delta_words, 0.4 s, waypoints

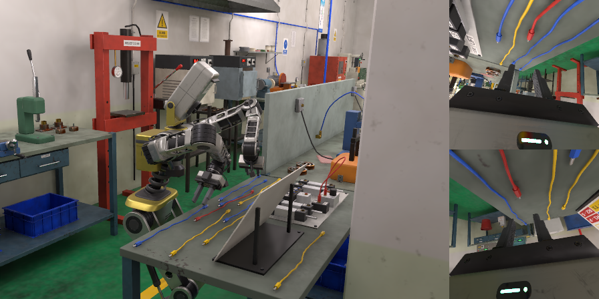R -77 590 1660, -39 71 -59, 84 0 -54, 38. L 156 567 2015, 16 71 69, -97 0 22, 38. Base. Camera 672, 1 22 98, 100 -4 0

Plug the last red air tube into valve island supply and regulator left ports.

R left 1 down 3 ccw 1 L down 50 away 1 tipaway 0 B500500500
